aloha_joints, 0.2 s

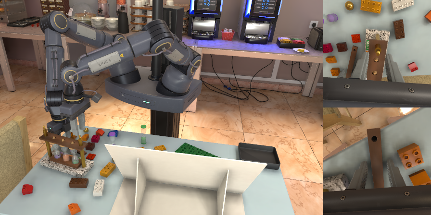R joints 5 60 1 95 -43 31 -50, 488 -190 15, 0 0 -100, -100 9 0, 35. L joints -10 62 25 64 -43 71 -38, 572 3 197, 0 0 -100, 99 14 0, 30. Torso joints 525. Base. Camera 1158 632 742, -78 -39 -48, -46 89 3
[-0.173, 1.087, 0.434, 1.124, -0.753, 1.243, -0.670, 0.27, 0.087, 1.047, 0.024, 1.651, -0.759, 0.549, -0.879, 0.32, 0.525, 0.000, 0.000, 0.000]

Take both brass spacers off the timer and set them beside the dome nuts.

[-0.173, 1.087, 0.434, 1.124, -0.753, 1.243, -0.670, 0.27, 0.088, 1.044, 0.026, 1.649, -0.757, 0.553, -0.882, 0.32, 0.525, 0.000, 0.000, 0.000]
